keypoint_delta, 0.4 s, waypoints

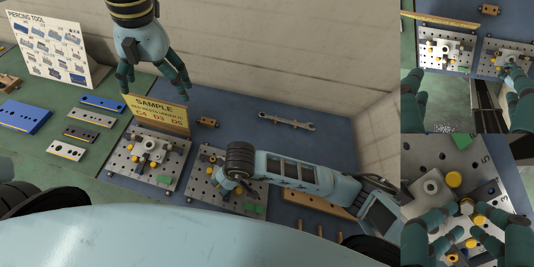R 90 572 128, 0 100 0, -73 0 -68, 22, tips 19 -19 131, 19 19 132, -19 11 129, -19 -12 129. L -95 257 261, 0 100 0, 99 0 -15, 112, tips 19 66 131, 19 -66 131, -19 -66 131, -19 66 131. Base. Camera 653, 0 87 49, 100 0 0

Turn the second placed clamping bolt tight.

R496500498496500510506499490t500499500i500503500m500508502r500493502 L499500500 B500500500
